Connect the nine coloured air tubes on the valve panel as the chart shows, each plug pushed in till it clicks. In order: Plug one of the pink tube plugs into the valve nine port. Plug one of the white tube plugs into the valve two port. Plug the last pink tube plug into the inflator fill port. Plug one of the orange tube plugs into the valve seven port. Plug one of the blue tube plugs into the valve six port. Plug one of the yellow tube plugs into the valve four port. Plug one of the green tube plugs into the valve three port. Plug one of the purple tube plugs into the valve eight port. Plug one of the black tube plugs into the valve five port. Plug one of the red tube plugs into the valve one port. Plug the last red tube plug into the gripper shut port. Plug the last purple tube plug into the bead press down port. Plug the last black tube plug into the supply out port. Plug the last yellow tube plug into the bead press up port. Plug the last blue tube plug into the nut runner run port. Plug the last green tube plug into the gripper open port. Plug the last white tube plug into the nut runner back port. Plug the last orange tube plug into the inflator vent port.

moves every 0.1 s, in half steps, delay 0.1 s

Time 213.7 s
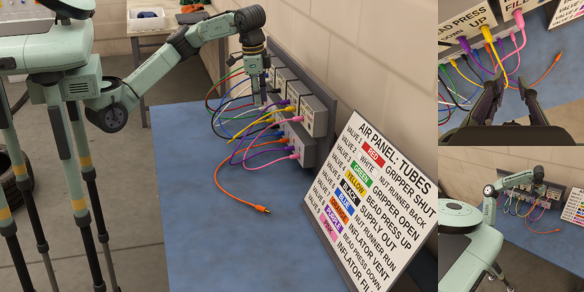C529 R522635566511599498477501403028e462608635

R491526385499530499500e540508435
R490536391500528500500e539514436
R490548396500528500500e537522440
R492562401499528501500e536530442
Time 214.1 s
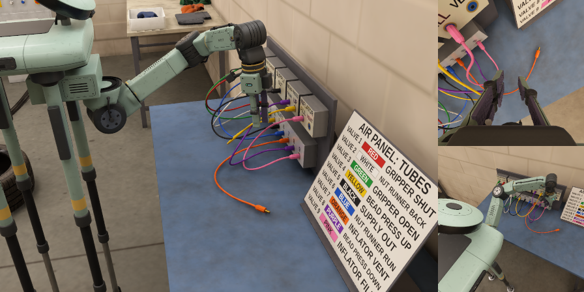C529 R520642542510599496456501410028e471610620

R491574406499526501500e534536446
R493582411499520499500e531538449
R494588423499514499500e527540456
R493590438499508499500e524542464
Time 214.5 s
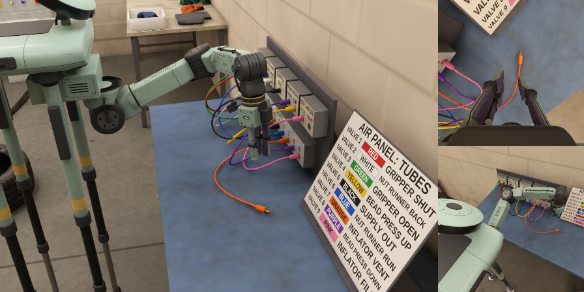C529 R518658521508600495441501419028e479617608

R497580459499504499500e518538481
R499564482e511528495
R500542494
hold
